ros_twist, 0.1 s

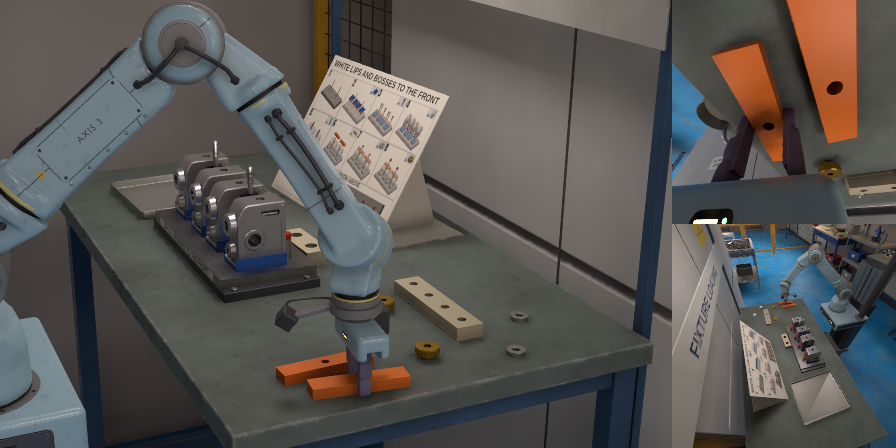R 527 -190 15, 0 -1 -100, 14 99 -1, 32. Base. Camera -62 -1403 707, 40 86 -33, 91 -42 0

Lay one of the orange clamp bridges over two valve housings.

twist: {linear: {x: 0.003, y: 0.002, z: -0.002}, angular: {x: 0.00, y: 0.00, z: 0.00}}
gripper: {position: 0.001}
cmd_vel: {linear: {x: 0.000, y: 0.000}, angular: {z: 0.00}}
